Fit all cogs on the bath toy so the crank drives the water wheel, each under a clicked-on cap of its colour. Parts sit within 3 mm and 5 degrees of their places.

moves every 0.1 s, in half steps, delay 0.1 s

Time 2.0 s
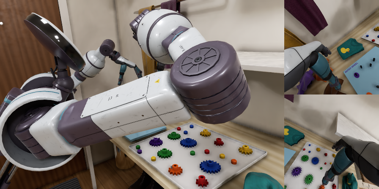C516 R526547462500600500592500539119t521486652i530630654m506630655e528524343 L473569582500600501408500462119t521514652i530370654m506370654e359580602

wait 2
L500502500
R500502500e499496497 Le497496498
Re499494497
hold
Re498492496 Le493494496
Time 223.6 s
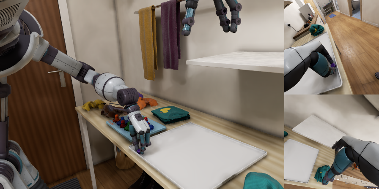C516 R544498402500600501592500539119t521486652i530630654m506630655e479475287 L485624466494600494438501579007t522462653i523423655m508446593e402548576

Lm500501496
L500498500t501495499m500500496
L500492500m500500496
L500478500m500500496
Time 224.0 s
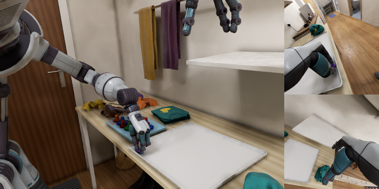C516 R544498402500600501592500539119t521486652i530630654m506630655e479475287 L485624466494600494439501579006t521462653i524425655m508446589e402548576

L500464507m500500496
L497452531
L493448560
L489456588
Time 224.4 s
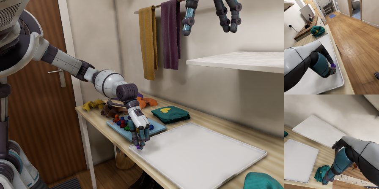C516 R544498401500600501592500539119t521486652i530630654m506630655e479475287 L485618468494600494439501579006t522462653i524425655m508446584e401545578

L487470606
L484478613e435440542
L484480613
L486482615
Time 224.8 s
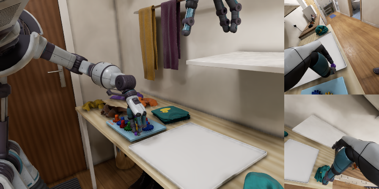C516 R544498402500600501592500539119t521486652i530630654m506630655e479475287 L482611488495600494438501579006t522462653i524425655m508446584e389533587

L484490613
L486494615t500494499m500499499
L486498615502502501500
L485500616e452468512
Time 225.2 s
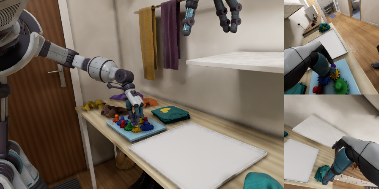C516 R544498402500600501592500539119t521486652i530630654m506630655e479475287 L479608511495600494438501579006t522462653i524425655m508446584e375525592

L485500616e455468511
L488498616
L486500615
L486498615
